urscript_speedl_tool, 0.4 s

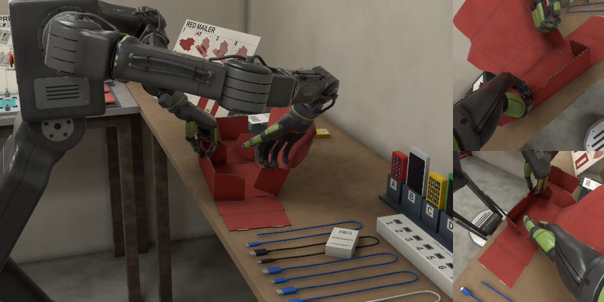R 95 576 1426, -24 88 -40, -40 28 87, 0, tips 64 96 79, 23 81 105, 5 84 110, -13 78 105, -32 68 91. L -64 611 1618, 2 100 0, -100 2 -9, 0, tips 17 -45 121, 21 -57 124, 5 -55 123, -10 -43 56, -22 -42 51. Base. Camera 1471, 0 35 94, 100 1 0

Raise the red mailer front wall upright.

speedl(in_tool([0.040, 0.016, 0.028, 0.02, -0.29, 0.10]), a=5) # right
rq_move(255) # right
set_thumb([0.000, 0.000, 0.000]) # right
set_index([0.000, 0.000, 0.000]) # right
set_middle([0.000, 0.000, 0.000]) # right
set_ring([0.000, 0.000, 0.000]) # right
set_little([0.000, 0.000, 0.000]) # right
speedl(in_tool([0.000, 0.000, 0.000, 0.00, 0.00, 0.00]), a=5) # left
rq_move(255) # left
set_thumb([-0.003, -0.001, 0.001]) # left
set_index([0.000, 0.009, -0.006]) # left
set_middle([0.000, 0.000, 0.000]) # left
set_ring([0.000, 0.000, 0.000]) # left
set_little([0.000, 0.000, 0.000]) # left
set_base([0.000, 0.000, 0.000])
